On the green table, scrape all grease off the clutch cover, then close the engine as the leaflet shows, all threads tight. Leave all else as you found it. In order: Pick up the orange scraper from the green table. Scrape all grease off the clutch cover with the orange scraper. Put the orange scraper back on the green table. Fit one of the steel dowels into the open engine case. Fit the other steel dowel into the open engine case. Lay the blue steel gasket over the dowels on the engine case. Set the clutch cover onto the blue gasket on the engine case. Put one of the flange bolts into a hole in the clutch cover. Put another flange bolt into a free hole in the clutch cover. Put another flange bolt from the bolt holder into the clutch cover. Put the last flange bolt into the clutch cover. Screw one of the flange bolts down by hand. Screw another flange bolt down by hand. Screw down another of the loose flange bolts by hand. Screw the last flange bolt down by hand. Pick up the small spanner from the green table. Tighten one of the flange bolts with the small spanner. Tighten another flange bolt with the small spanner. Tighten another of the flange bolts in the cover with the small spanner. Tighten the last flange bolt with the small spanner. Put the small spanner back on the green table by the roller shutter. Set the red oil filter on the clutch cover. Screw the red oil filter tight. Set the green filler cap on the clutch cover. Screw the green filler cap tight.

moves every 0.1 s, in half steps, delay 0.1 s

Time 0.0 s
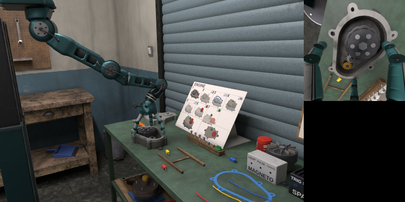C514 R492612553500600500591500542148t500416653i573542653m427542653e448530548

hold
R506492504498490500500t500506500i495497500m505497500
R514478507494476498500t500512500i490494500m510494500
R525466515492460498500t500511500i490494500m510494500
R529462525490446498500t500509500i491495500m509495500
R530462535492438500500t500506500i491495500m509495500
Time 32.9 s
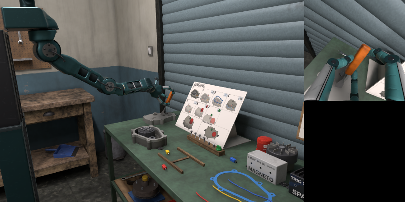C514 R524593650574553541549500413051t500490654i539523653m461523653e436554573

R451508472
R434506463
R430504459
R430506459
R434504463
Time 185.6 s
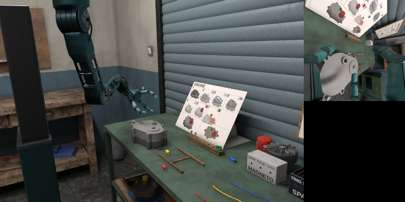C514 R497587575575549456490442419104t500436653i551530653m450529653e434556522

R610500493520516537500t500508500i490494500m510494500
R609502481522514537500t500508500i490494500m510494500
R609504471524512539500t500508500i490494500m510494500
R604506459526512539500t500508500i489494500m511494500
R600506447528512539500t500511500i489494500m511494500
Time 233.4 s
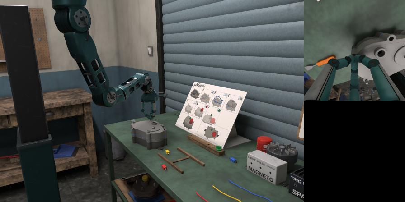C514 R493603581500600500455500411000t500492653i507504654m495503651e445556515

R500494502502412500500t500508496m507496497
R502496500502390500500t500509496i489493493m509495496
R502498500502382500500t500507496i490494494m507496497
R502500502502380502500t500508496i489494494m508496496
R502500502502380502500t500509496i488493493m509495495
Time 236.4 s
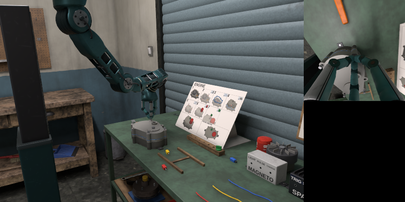C514 R493603581500600500596501470000t500492653i507504654m495503652e464544529

R500520500498582498500t500505497i493496495m504498498
R500520498498614500500t500515492i481489487m515491491
R500520498498622500500t500518489i477487483m518489487
R500518498500622500500t500518489m519489487
R498518498500624500500t500519489i476486482m520488486
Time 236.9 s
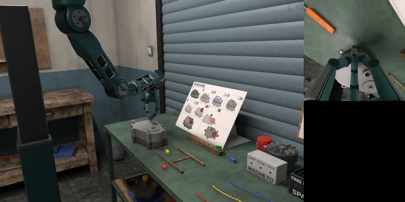C514 R494603581500600499555499417000t500493652i506504653m495503650e457551521

R496518498500622500500t500519489m521488486
R496516500500618500500t500520488i474485480m522487485
R496508500500588500500t500521487i473485479m523487484
R498496502502542500500i473484478m523486483
R498492502500482500500t500522486i472484477m524486481
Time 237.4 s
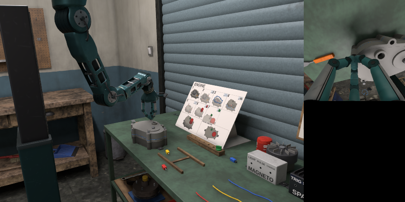C514 R493603581499600499456499410000t500493652i506503653m496503650e446556515

R498492500500428500500t500523485i471483476m526485480
R500496500502396500500t500524485i470483475m526485479
R502498500502384500500t500523485i472484476m525485480
R502498502502380500500i471483475m526485479
R504498504502380502500t500524484i470483474m527485478
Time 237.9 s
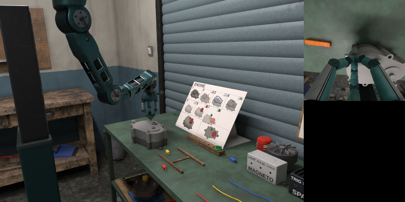C514 R493602581500600499521499402000t500493652i506503653m495503650e452554517

R504500502500380502500
R502500500500380502500t500521486i473484477m524486481
R500506500500408502500t500515491i480488485m517490488
R500518500500454500500t500508495i488493492m509495495
R500520500500514500500t500502498i496498497m501499499
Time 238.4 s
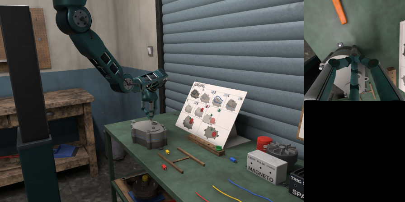C514 R493603581500600500595500468000t500493652i506503653m495503651e464544529

R500518498498574500500t500506496i491495494m506497497
R500518498498610500500
R498516498498622500500t500507497i491495495m505497499
R498516498498622500500
R498516498500624500500
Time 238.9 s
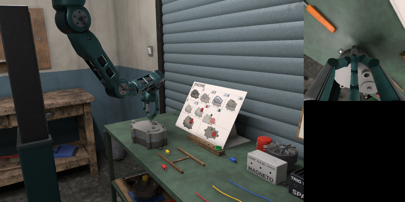C514 R494604581500600499549499413000t500492652i507504653m495503649e455552519

R498516498500622500500
R496516500500618500500i490494495
R498510502500596500500
R498498502502552500500
R498492502502494498500
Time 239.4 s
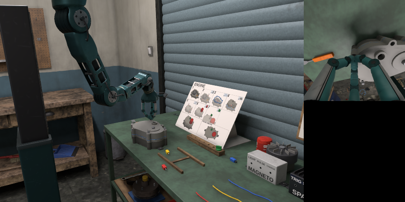C514 R494603581499600499460499408000t500492652i507504653m495503650e446556515

R498492502500438498500t500508497m507496498
R500496500500400500500t500509496i489494493m508495496
R502498498502384500500i488493493m509495496
R502498500502382502500t500510495i487492492m510494494
R502498502502380502500t500511494i486492491m511494493
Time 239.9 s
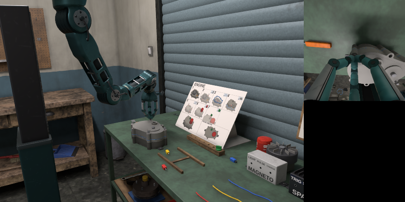C514 R493603581500600499517499401000t500492653i507504653m495503652e451554517

R504500502500380502500t500512494i485491490m512493492
R502500502500380500500t500511494i485492491m511493493
R500502502500398500500t500504498i494497497m503498499
R500514500500444502500
R500522500500502502500t500504498m503499499
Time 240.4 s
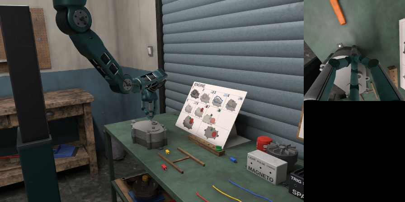C514 R493603582500600500596500471000t500492653i507504654m495503652e464543530

R500520498500564500500i494497496
R500520500498604500500t500511494i486492491m510494494
R500520500498620500500t500507496i491495494m505497498
R498518500498622500500
R498518500500624500500i491495495
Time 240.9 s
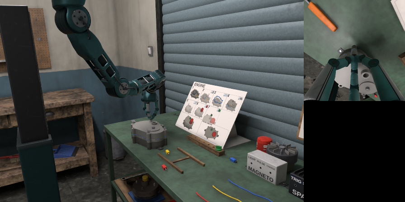C514 R494604581500600500562500422000t500492653i507504653m495503650e458550522

R498518500500622500500
R498518500500620500500t500507497i490494495m506497499
R498516502502604500500
R498516502502560498500
hold
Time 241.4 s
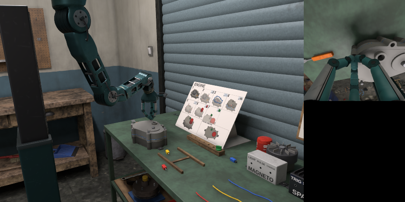C514 R493604581499600500462499407000t500492653i507504653m496503650e446556515

R498518504500504500500
hold
R498514502
R498502502
R498492502500488502500m505497498
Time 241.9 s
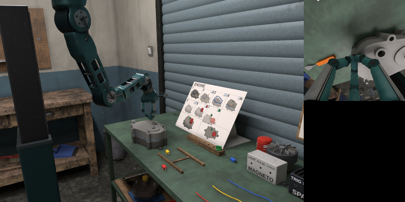C514 R493603581500600500455500411000t500492653i507504654m496502651e445556515

R498494502500446502500t500508496
R500496500500406500500t500509496i489494493m508496496
R502496498502386500500i488493493
R502496500502382500500t500510495i487493492m509495495
R504500502502382502500i486492492m510494494
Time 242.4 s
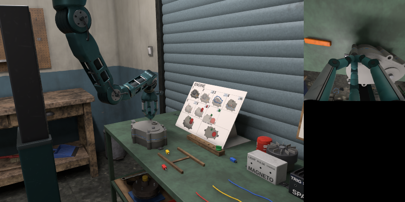C514 R493602581500600499523499403000t500492653i507504654m495503652e451554517

R502500504500380502500t500511494i485491491m511493493
R502500504500380502500t500512493i484491489m512493492
R500502502500392502500t500505497i493496496m504498498
R500512500500434500500t500504497i494497496m503499498
R500522500500488500500
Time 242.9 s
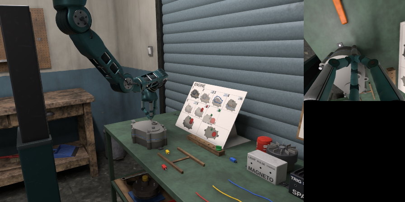C514 R493603582500600500595500470000t500492653i507504654m494503652e463544528

R500520498500552500500t500504498i494497496m502499499
R500518498500598500500t500507497i491495495m505497498
R500518500498618500500
R500518500498624502500m505497499
R498518498500624500500
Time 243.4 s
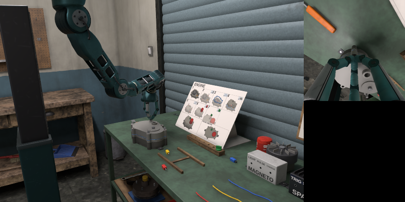C514 R494604581500600499557499418000t500492653i507504653m495503650e458549523

R498518498500622500500
R498518500500620500500t500507497i490494495m506497499
R498516500500610500500
R498504500500570498500
R498494502500520500500
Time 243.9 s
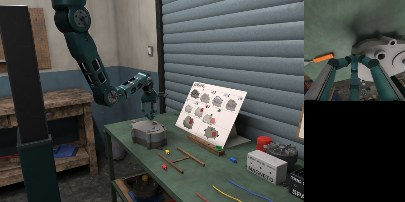C514 R493603581500600499456499410000t500492653i507504654m495503651e446556515

R498492502500460500500
R500494500502412500500t500508496i489494493m507496496
R500498498502388500500t500509495i488493492m509495495
R502498500502382500500t500510495i487493492m510494494
R504498502502380500500t500511494i486492491
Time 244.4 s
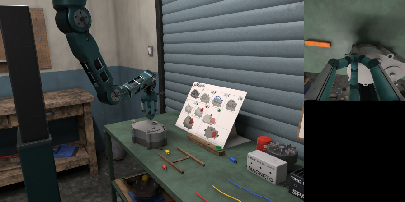C514 R493603581500600499519499402000t500492653i507504654m495503652e450555516

R504498504502380502500t500512494i485491490m512493493
R502500504500380502500i484491489m513493492
R500500502500386502500t500511494i486492491m511494493
R500510500500426502500t500504498i494497497m503498499
R500522500500476502500
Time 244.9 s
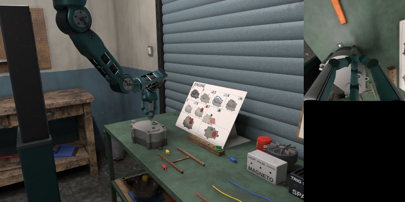C514 R493603582500600500595500468000t500492653i506504654m495503652e463545528

R500520498500540500500t500504498m502499499
R500520498498592498500t500507496i491495494m505497497
R500520498498616500500
R498518500498622502500
R498518500500624500500
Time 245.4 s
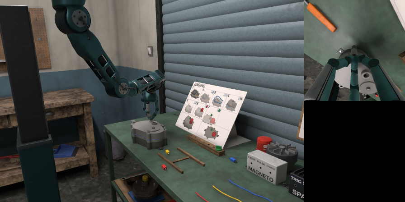C514 R494604581500600500561500421000t500492653i507504653m495503650e459549523

R498516498500624500500t500507497i490494495m506497499
R496516500500620500500
R498516500500614500500
R498506502502578498500
R498494502
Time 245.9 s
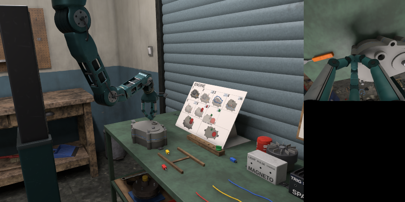C514 R493604581499600500461499408000t500492653i507504654m495503650e447556515

R498492502500472500500
R500494500500420500500t500508497i490494494m507496497
R500496500502390500500t500509496i489493493m508495496
R502496500502382500500t500510495i487493492m509495495
R504498500502380502500t500511494i486492491m511494493
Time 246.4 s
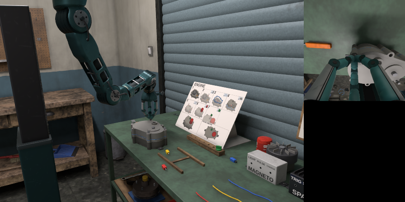C514 R493603581500600499514499401000t500492653i507504654m495503652e449555516

R504500502500380502500i485491491m512493493
R502500504500380502500t500512493i484491489m513493492
R500500502500382502500t500508495i489494493m508495495
R500508500500416502500t500504497i494496496m503498498
R500520500
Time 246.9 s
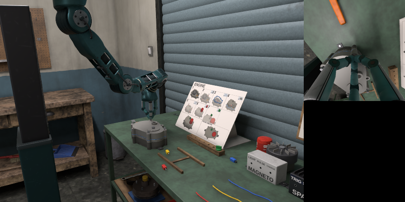C514 R493603581500600500594500466000t500492653i507504654m495503652e463545527

R500520500500528500500t500504498
R500518500500582498500t500506498i493496496m504498499
R500518500498614500500t500507497i491495495m506497498
R500518500498622502500
R498518500500624500500
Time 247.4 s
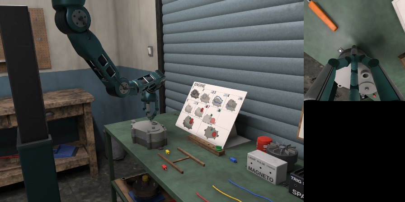C514 R493604581500600499564500423000t500492653i507504653m495503650e460548524

R498518500500624500500t500508496i490494494m506496498
R498518500500620500500
R498518500500618500500
R498510500500588498500i490494495
R498496502502540498500
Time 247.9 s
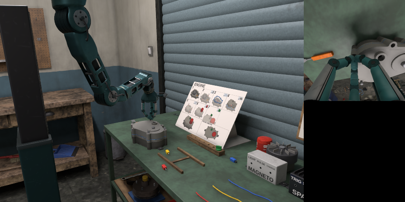C514 R493604581499600499459499409000t500492653i507504653m495503651e446556515

R498492502500482500500
R500494500500428500500t500509496i488493493m508495496
R502496498502396500500t500510495i487493492m510494495
R502496500502384500500i486492491m511494494
R502498502502380500500t500511494i485492490m512493493
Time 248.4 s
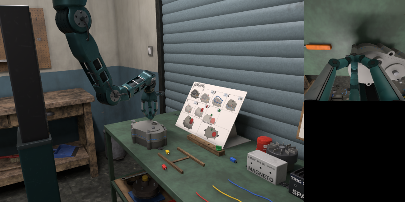C514 R493603581500600499510499400000t500492653i507504654m495503652e449555516

R502500504502380502500t500512494i484491490
R502500502500380502500t500513493i483490489m514492491
R502498502500380502500t500511494i486492491m511494493
R500504500500408502500t500504497i494497496m503498498
R500518500500456502500
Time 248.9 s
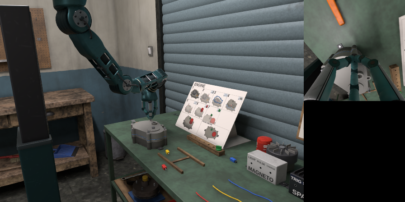C514 R493603582500600500595500469000t500492653i507504654m494503652e464544529

R500522500500514500500
R500520500498574498500t500504498m503498499
R500518500498610500500t500513493i484491489m513493492
R500518500498620502500m512493494
R498518500500622500500t500508496i489494494m507496497
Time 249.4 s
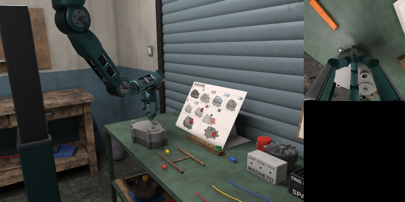C514 R494604581500600500567500426000t500492652i507504653m495503650e460548524

R498516498500624500500t500507498i491495496m505497499
R496516498500622500500t500507497
R496516500500620500500i490494495m506497499
R496516502500596498500
R498516502502550498500
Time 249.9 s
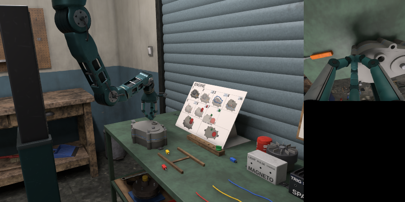C514 R494604581499600500466499406000t500492653i507504654m496503650e447556515

R498516502502516500500
hold
hold
R498504502
R498492502498494500500
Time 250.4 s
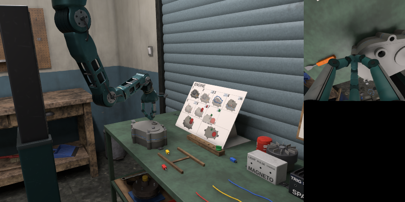C514 R494604581500600500454500411000t500492653i507504654m496503650e445556515

R498492502498454500500
R500494502500412500500t500509496i489494493m508496496
R502498500502388502500i488493493m509495495
R502498500502382502500t500508496i489494494m507496496
R504498500502380500500t500509495i488493493m509495495
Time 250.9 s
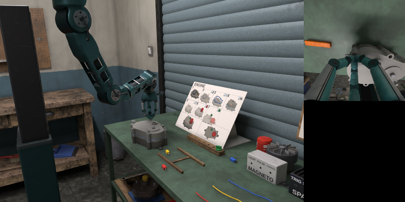C514 R493603581500600499519499402000t500492653i507504654m495503652e450555517

R504498502502380500500t500510495i487493492m510494495
R502500504500380502500i486492491m511494494
R500500502500386502500t500505498i493496496m504498498
R500512500500426502500i494496496m503498498
R498524500500476502500t500505497
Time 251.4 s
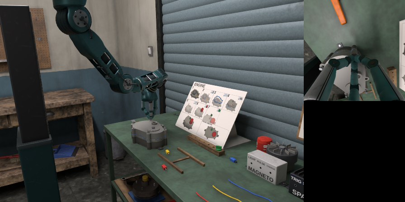C514 R493603582500600500595500468000t500492654i507504654m494503652e463545528

R500522500498540500500t500505497
R500520498498592500500t500507496i490494494m506497497
R500520498498616500500m506497498
R498520500498622500500
R498520500498622500500
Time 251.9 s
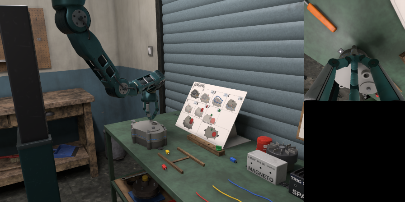C514 R494604581500600500561500421000t500492653i507504653m495503650e459549523

R498520498500622500500
R498520500500622500500
R498518500500616500500
R498506502500578498500
R498494502
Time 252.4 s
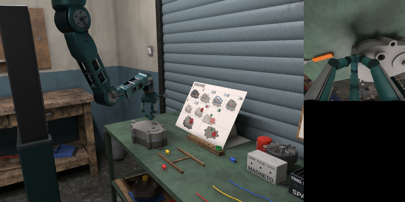C514 R493604581499600499461499408000t500492653i507504654m495503650e447556515

R498492502502470500500t500508497m506496498
R500494500502420500500t500509496i489494494m508495496
R500496498502392500500i488493493m509495495
R502496500502382500500t500510495i487492492m510494494
R502498502502380500500t500511494i486492491m511493493
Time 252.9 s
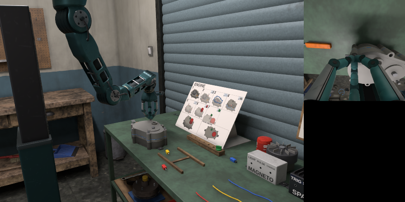C514 R493603581500600499514499401000t500492653i507504654m495503652e450555516

R502500504500380502500t500512494i485491491m512493493
R502500502500380502500t500513493i484491489m513492492
R502498502500382502500t500509495i488493493m509495495
R500508500500416502500t500504497i494496496m503498498
R500522500
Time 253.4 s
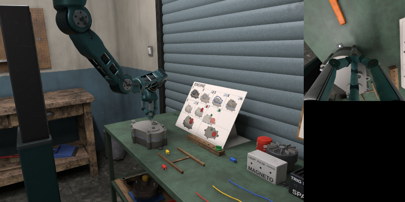C514 R493603582500600500594500466000t500492653i506504654m495503652e463545527

R500522498500528500500i494497496
R500520500498584498500i493496496m504498499
R500520500498614500500t500511494i486492491m510494495
R500518500500622502500t500507497i490494495m506497499
R498518500500622500500t500507497
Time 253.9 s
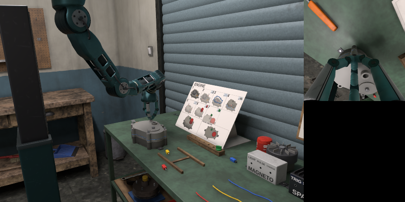C514 R493604581500600500564500423000t500492652i507504653m495503650e459548524

R498518500498622500500t500508497
R498520500500622500500t500508497
R498518500500618500500
R498510502500588500500
R498498502500542500500
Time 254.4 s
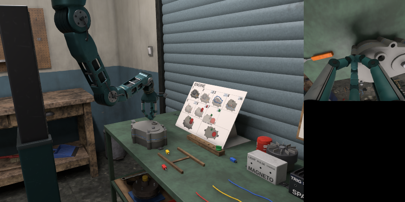C514 R493604581499600499463499407000t500492653i507504654m495503650e447556515

R498488502502494498500
R500482502502456498500m507496497
R500478500502438500500t500509495i489493493m509495495
R500478500502432500500t500510495i487493492m510494494
R502480500500430500500t500511494i486492491
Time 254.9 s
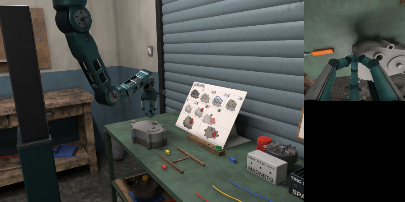C514 R493600581500600500487500401000t500492653i507504654m495503652e448556515

R504482500500432500500t500511494i485492491m512493493
R504482502500432500500t500512493i484491490m513493492
R502482502500432502500t500513493i483490489m514492491
R500486500500448502500t500510495i487492492m510494494
R500492500t500504497i494497496m503498498
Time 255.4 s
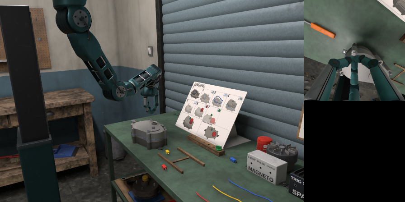C514 R494595582500600500548500412000t500493653i506504654m495503652e456551520

R500498500500496500500
Rt500504497
hold
Rm503498498
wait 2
R500506498500486500500t500504498i494497497
R500510498500472500500
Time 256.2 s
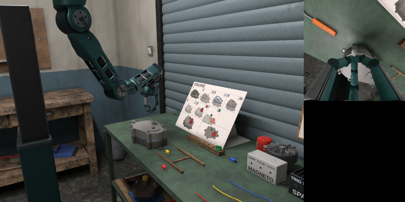C514 R494595582500600500552500415000t500492653i507504653m494504651e457550521

R500512500500468500500
R500512502500466500500
R500514500500466500500
R500512500500466500500
R500512500500468500500i495497497m503498499
